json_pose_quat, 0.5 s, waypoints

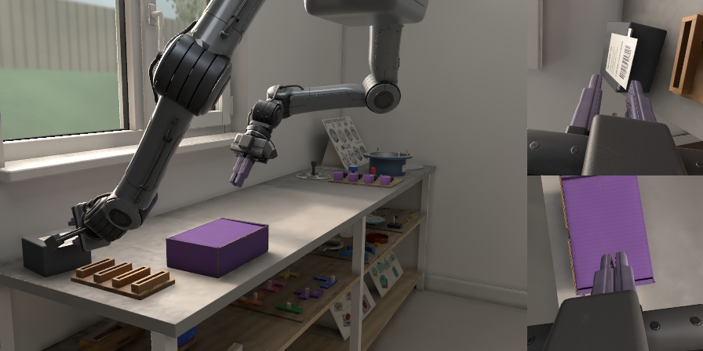R 361 -79 191, 12 57 -81, 99 -1 14, 4. L 543 289 119, 86 -39 -33, -33 7 -94, 30. Base. Camera -339 1051 430, 47 -86 -17, -88 -48 0
{"right": {"position": [0.361, -0.079, 0.191], "rotation": [0.164, -0.662, -0.684, -0.259], "gripper": 0.004}, "left": {"position": [0.543, 0.289, 0.119], "rotation": [0.295, -0.465, 0.671, -0.496], "gripper": 0.030}, "base": [0.000, 0.000, 0.000]}

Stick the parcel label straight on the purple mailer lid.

{"right": {"position": [0.362, -0.079, 0.191], "gripper": 0.007}, "left": {"position": [0.580, 0.268, 0.080], "rotation": [0.296, -0.469, 0.670, -0.494]}}
